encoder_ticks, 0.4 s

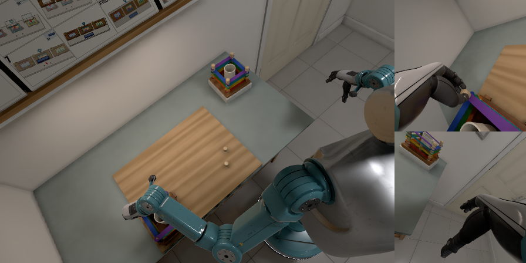R joints 13 17 -8 136 11 -104 18, 414 -228 168, 0 0 -100, 100 0 0, 96, tips 15 -12 123, 21 106 124, 4 106 125. L joints -16 40 56 95 13 -83 46, 210 744 140, 0 5 -100, -3 -100 -5, 11, tips 15 -34 124, 22 -59 125, 4 -60 125. Torso joints 339. Base. Camera -4 452 1070, 45 -4 -89, -31 -94 -12
2195,2239,1956,3597,2168,870,2253,96,15,-12,123,21,106,124,4,106,125,1870,2499,2685,3132,2198,1098,2577,11,15,-34,124,22,-59,125,4,-60,125,339,0,0,2048

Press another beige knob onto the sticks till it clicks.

2194,2239,1957,3598,2169,870,2253,96,15,-12,123,21,106,124,4,106,125,1867,2503,2697,3153,2209,1076,2569,3,15,-37,123,22,-57,125,4,-59,124,339,0,0,2048
